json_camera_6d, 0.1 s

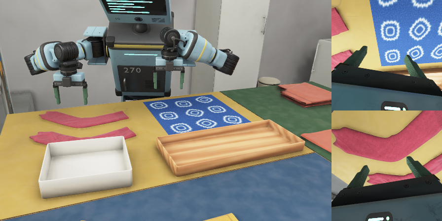R -390 -38 1185, -2 92 39, 100 2 2, 102. L 12 -106 1228, -3 92 40, 100 1 4, 100. Base. Camera 546, 2 -92 -40
{"right": {"position": [-0.390, -0.038, 1.185], "rotation": [-0.017, -0.393, 0.920, 1.000, 0.015, 0.025], "gripper": 0.102}, "left": {"position": [0.012, -0.106, 1.228], "rotation": [-0.036, -0.397, 0.917, 0.999, 0.009, 0.044], "gripper": 0.100}, "base": [0.000, 0.000, 0.000]}

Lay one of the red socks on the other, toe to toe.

{"right": {"position": [-0.405, -0.026, 1.173], "rotation": [0.036, -0.391, 0.920, 0.999, 0.036, -0.023], "gripper": 0.062}, "left": {"position": [-0.011, -0.086, 1.215], "rotation": [-0.123, -0.396, 0.910, 0.992, -0.025, 0.123], "gripper": 0.060}, "base": [0.000, 0.000, -0.001]}
